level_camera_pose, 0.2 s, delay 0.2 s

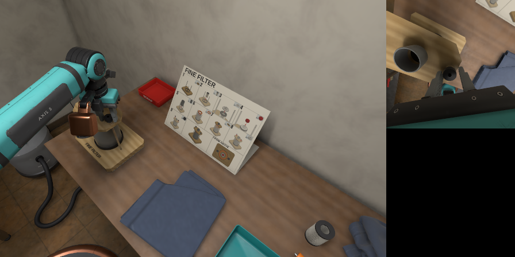R -296 597 551, 0 100 0, 100 0 -7, 38. Base. Camera 1654, 1 76 65, 100 -1 0
R426649388500600500600500493038 B500500500

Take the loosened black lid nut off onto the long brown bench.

R426649388500600500580500560000
